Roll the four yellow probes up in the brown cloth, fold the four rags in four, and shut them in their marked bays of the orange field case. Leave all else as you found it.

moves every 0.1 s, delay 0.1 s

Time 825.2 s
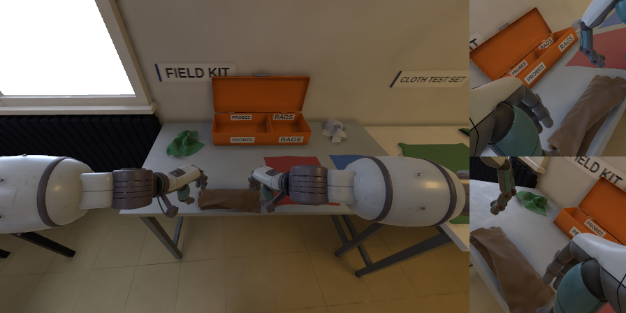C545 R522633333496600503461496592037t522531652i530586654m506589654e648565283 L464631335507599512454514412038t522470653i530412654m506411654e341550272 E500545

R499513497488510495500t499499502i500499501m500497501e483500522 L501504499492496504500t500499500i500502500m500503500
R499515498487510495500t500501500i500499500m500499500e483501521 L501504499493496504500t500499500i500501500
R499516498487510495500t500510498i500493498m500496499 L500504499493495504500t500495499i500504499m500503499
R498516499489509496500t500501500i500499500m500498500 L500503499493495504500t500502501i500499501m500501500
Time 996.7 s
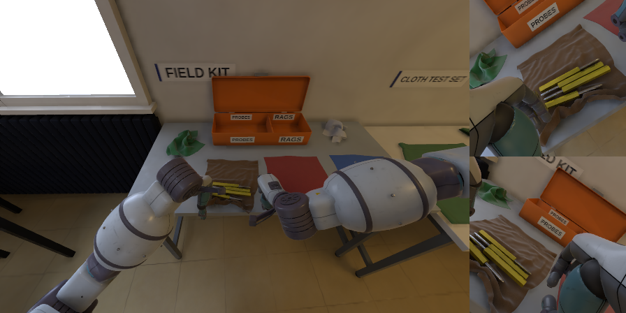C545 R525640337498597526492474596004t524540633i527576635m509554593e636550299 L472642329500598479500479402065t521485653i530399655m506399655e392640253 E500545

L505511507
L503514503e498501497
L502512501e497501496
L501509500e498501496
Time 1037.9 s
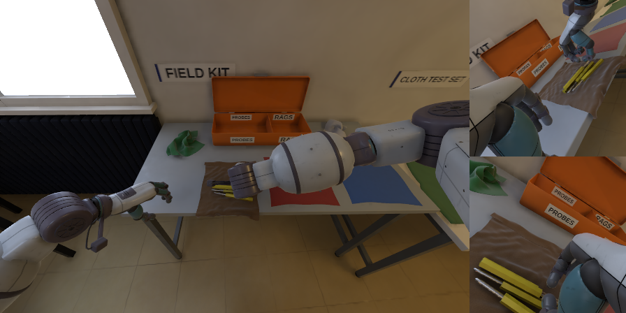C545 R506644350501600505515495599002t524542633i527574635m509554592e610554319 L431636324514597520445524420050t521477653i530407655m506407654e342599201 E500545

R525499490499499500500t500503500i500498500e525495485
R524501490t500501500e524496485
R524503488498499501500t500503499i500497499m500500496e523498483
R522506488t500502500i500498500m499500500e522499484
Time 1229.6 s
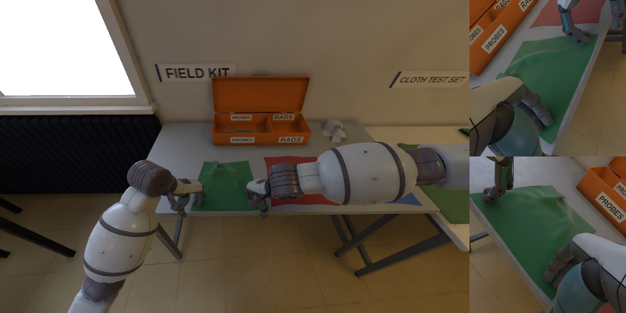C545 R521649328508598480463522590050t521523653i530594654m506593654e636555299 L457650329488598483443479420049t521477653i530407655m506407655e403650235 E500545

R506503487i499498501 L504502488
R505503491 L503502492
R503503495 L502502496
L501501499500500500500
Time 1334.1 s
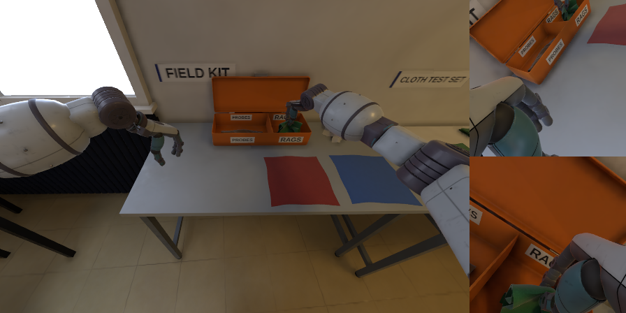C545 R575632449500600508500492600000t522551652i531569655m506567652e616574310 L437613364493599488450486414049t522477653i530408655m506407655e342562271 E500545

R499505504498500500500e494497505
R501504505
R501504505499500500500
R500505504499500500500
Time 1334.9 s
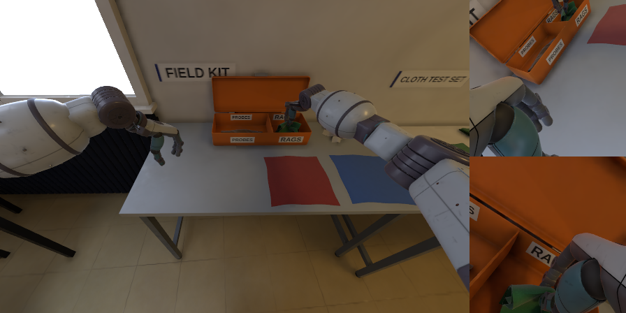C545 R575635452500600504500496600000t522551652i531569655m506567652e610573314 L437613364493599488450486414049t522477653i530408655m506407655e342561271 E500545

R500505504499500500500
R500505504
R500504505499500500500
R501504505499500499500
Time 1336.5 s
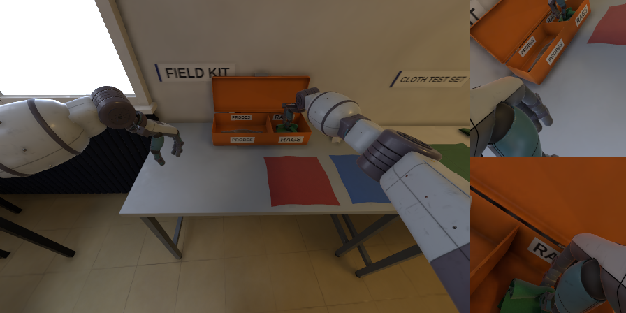C545 R575643459499600499500501600000t522551652i531569655m506567652e596574321 L437613364493599488450486414049t522477653i530408655m506407655e342561271 E500545

R500504503
hold
hold
hold
hold
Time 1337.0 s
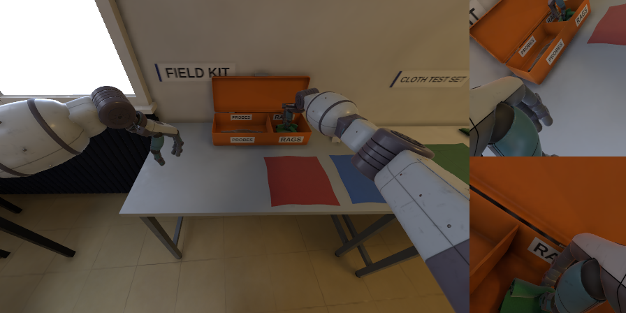C545 R575644460500600499500501600000t522551652i531569655m506567652e593574322 L437613364493599488450486414049t522477653i530408655m506407655e342561271 E500545

R500497498501500500500
R500492496503500500500
R500485493505500500500
R499479490507500500500e535497484
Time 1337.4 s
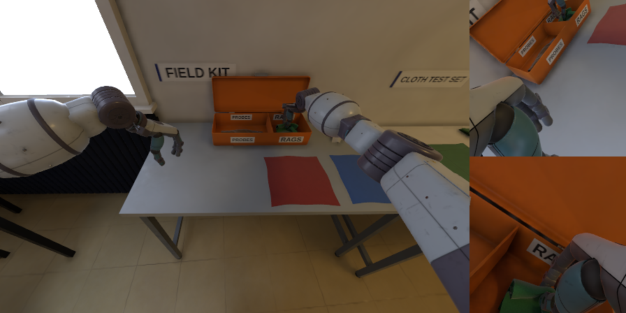C545 R575641458500600502500498600000t522551652i531569655m506567652e600574319 L437613364493599488450486414049t522477653i530408655m506407655e342561271 E500545

R499472487509500500500
R499468485510499500500
R498468484510499501500
R498467485510500501500
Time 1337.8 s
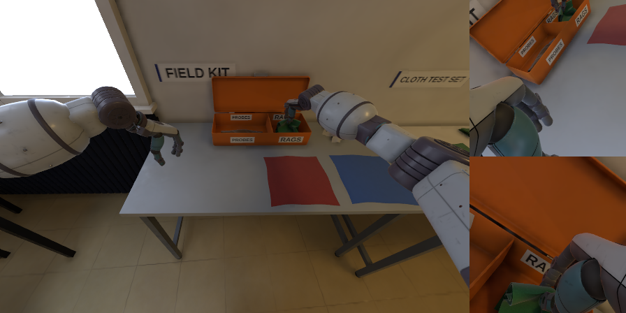C545 R575631454501599515500485599000t522551652i531569655m506567652e612573313 L437613364493599488450486414049t522477653i530408655m506407655e342561271 E500545

R498467485510500501500
R497467486510499500500e526496482
R497467486509499500500e522494484
R496467487508500501500e519494486
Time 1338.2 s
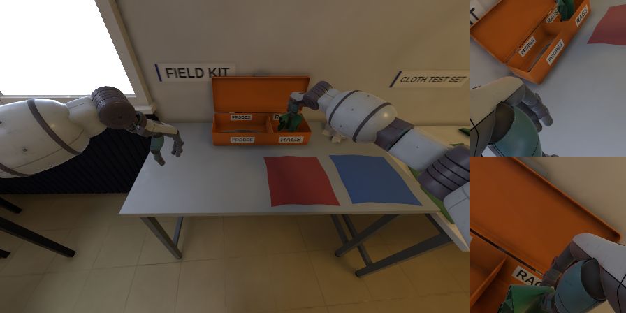C545 R574617449501596529500471596000t522551652i531569655m506567652e624572305 L437613364493599488450486414049t522477653i530408655m506407655e342561271 E500545

R496466488507500501500
R494469487506500500500
R491470485505500500500
R485475482505500500500
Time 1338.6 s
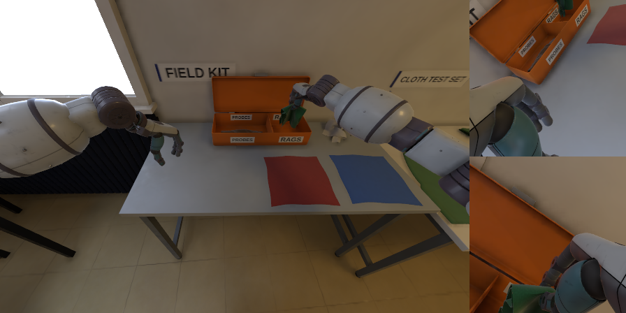C545 R572603444500592539500461592000t522551652i531569655m506567652e631570299 L437613364493599488450486414049t522477653i530408655m506407655e342561271 E500545

R480485479504500500500
R474492478e504502495
R472497478501499500500e501502498
R471498479501499500500e500503499
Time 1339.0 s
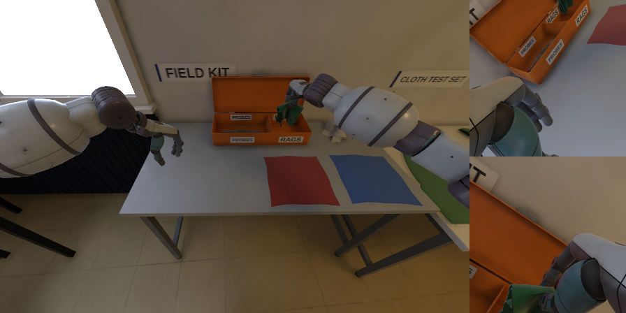C545 R563597436500590544500456590000t522551652i531569655m506567652e634571296 L437613364493599488450486414049t522477653i530408655m506407655e342561271 E500545

R471500478501500500500e499506499
R471499477501500500500
R472499478501500500500
R472500478501500500500
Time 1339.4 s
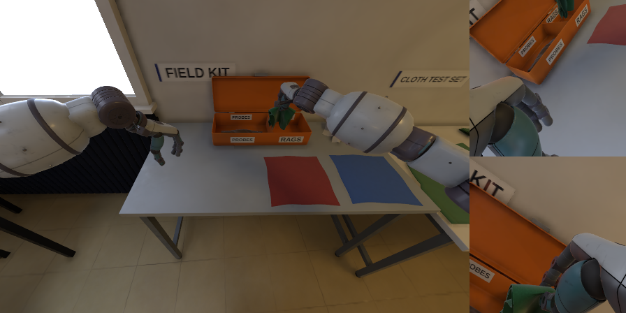C545 R552596426500589546500454589000t522551652i531569655m506567652e634573296 L437613364493599488450486414049t522477653i530408655m506407655e342561271 E500545

R470501480501500500500
R468502482501500500500e491506506
R468506484501500500500e488507508
R467508487501500500500e486509508
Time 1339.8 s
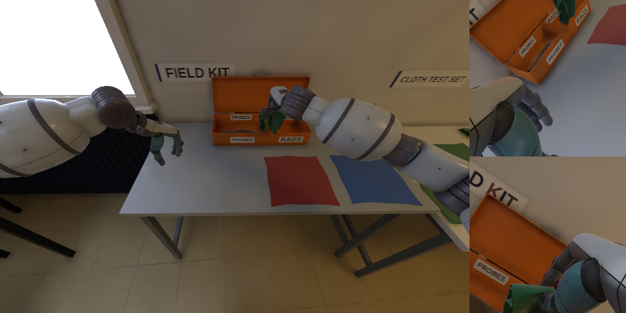C545 R540597418500588547500453588000t522551652i531569655m506567652e631577297 L437613364493599488450486414049t522477653i530408655m506407655e342561271 E500545

R466511489501500500500e483513509
R466510490502500500500e482512510
R466511490502500499500
R467509490502500499500
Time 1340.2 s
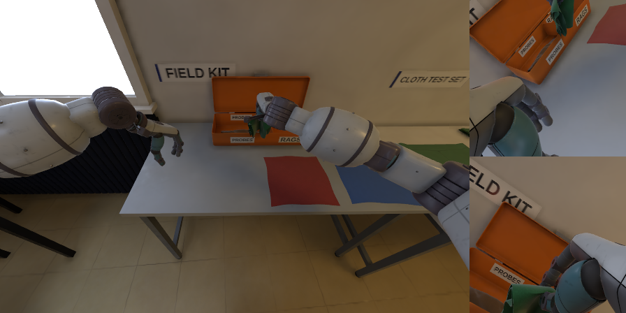C545 R526601414500587549501451587000t522551652i531569655m506567652e625581301 L437613364493599488450486414049t522477653i530408655m506407655e342561271 E500545

R467509490502500500500
R467511490502500500500e479513509
R467515491503499500500e480513508
R471518493503500500500e481515505
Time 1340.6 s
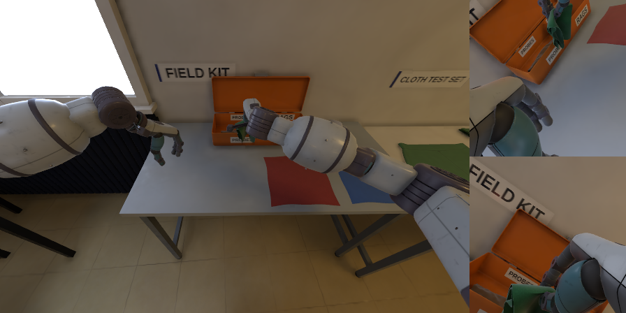C545 R512605410500585552500448585000t522551652i531569655m506567652e616587305 L437613364493599488450486414049t522477653i530408655m506407655e342561271 E500545

R477521495503500500500e484517502
R484520497504500500500e488515499
R490518498
R494512499502500500500
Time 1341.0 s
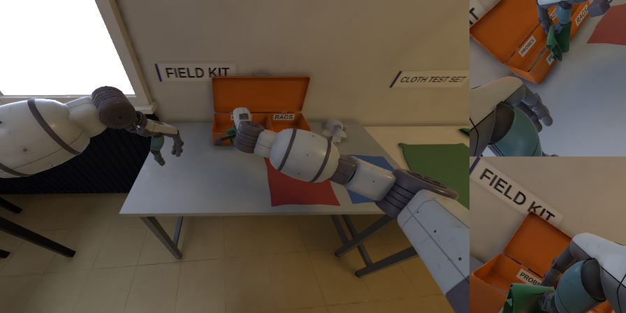C545 R504613408500583556500444583000t522551652i531569655m506567652e610593306 L437613364493599488450486414049t522477653i530408655m506407655e342561271 E500545

R497506500
hold
R500500500
hold
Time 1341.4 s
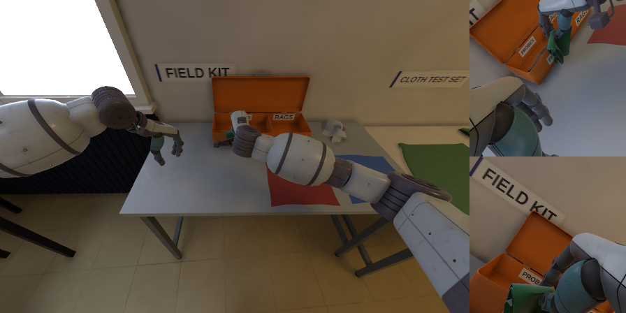C545 R503615408500582557500443582000t522551652i531569655m506567652e608595305 L437613364493599488450486414049t522477653i530408655m506407655e342561271 E500545

hold
hold
hold
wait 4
R500502498501500500500
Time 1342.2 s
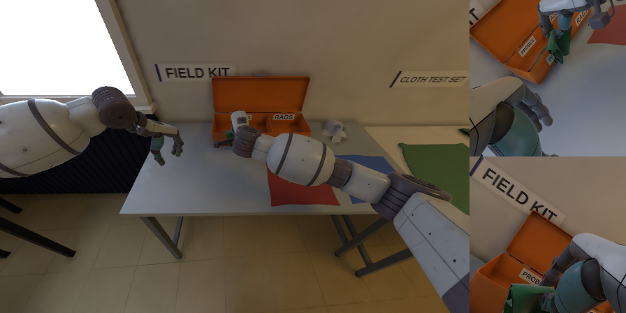C545 R503615408500582557500443582000t522551652i531569655m506567652e608595305 L437613364493599488450486414049t522477653i530408655m506407655e342561271 E500545

R500505496
R499511494502500500500
R499513492503500500500
R499517488503499500500e503510491
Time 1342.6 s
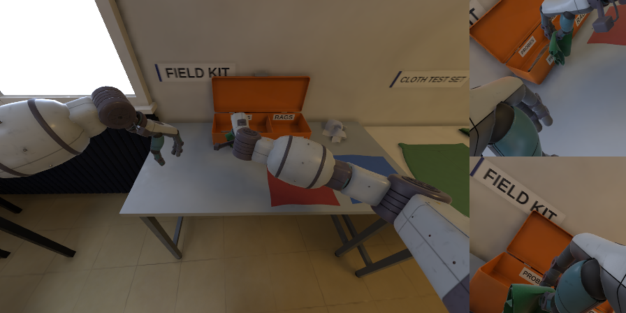C545 R503617407500581558500442581000t522551652i531569655m506567652e608597304 L437613364493599488450486414049t522477653i530408655m506407655e342561271 E500545

R499517486503499500500e504509491
R499517483503500500500e504511490
R498515480503500500500e503512489
R499512479503500500500e504511489
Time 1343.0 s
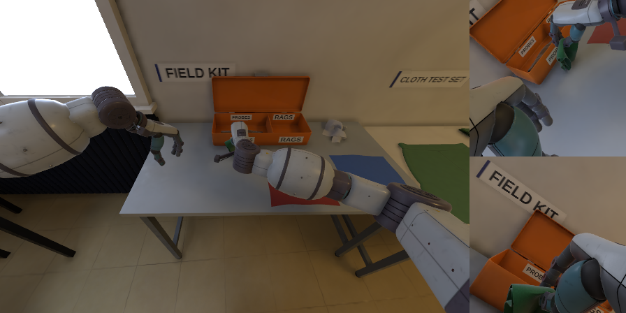C545 R502624401500578562500438578000t522551652i531569655m506567652e610603299 L437613364493599488450486414049t522477653i530408655m506407655e342561271 E500545

R499511479e504510489
R499511478502500500500e504510490
R499511478502500500500e504509490
R499511478502500500500e504509490
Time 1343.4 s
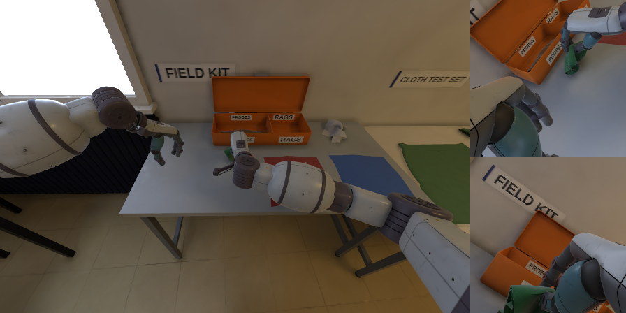C545 R502628393500576564500436576000t522551652i531569655m506567652e611606296 L437613364493599488450486414049t522477653i530408655m506407655e342561271 E500545

R498510478502500500500e503509489
R498510478502500500500e503509489
R499511477502500500500e503509489
R500510477502500500500e503509490
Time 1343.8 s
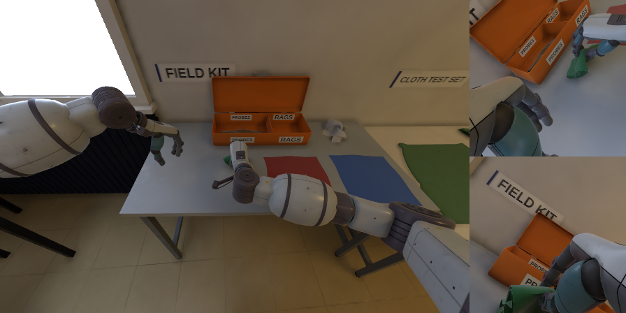C545 R501632384500574567500433574000t522551652i531569655m506567652e613609292 L437613364493599488450486414049t522477653i530408655m506407655e342561271 E500545

R500509478502500500500e503509490
R500509478502500500500e502509490
R499509478502500500500e502508489
R499509477502500500500e501508489
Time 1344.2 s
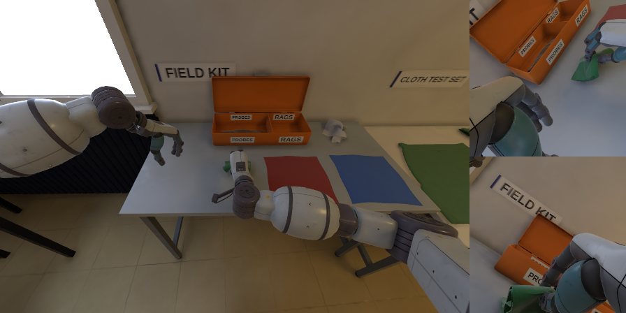C545 R501636375499572569500431572000t522551652i531569655m506567652e614613287 L437613364493599488450486414049t522477653i530408655m506407655e342561271 E500545

R499509478e501508489
R499510477502500500500e501509489
R499509478e501509490
R500509477502500500500e501508490
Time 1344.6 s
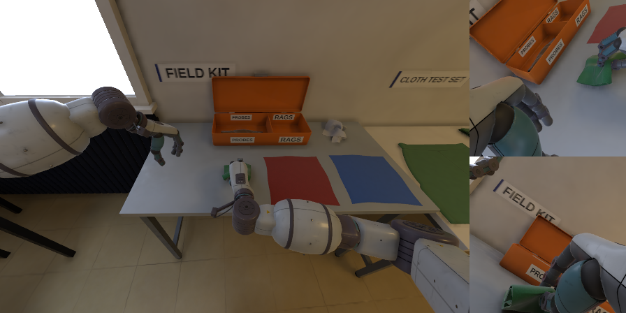C545 R501640366499570571500429570000t522551652i531569655m506567652e615616283 L437613364493599488450486414049t522477653i530408655m506407655e342562271 E500545

R500509477502500500500e501508489
R500507477502500500500e501508489
R500507477502500500500e500508489
R499507477502500500500e500508489
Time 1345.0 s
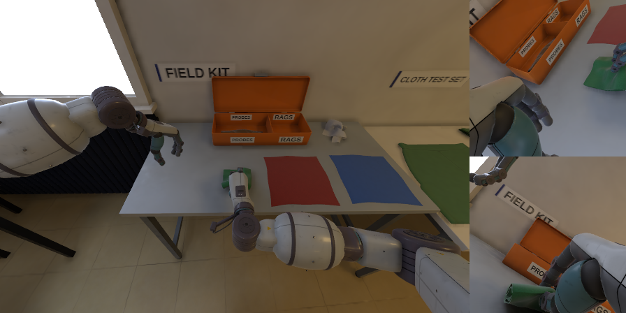C545 R501643356499568573500427568000t522551652i531569655m506567652e616619278 L437613364493599488450486414049t522477653i530408655m506407655e342561271 E500545

R499507477502500500500e500507490
R500508477502500499500e500508489
R500508477502500499500e500507489
R499507477502500500500e499507489
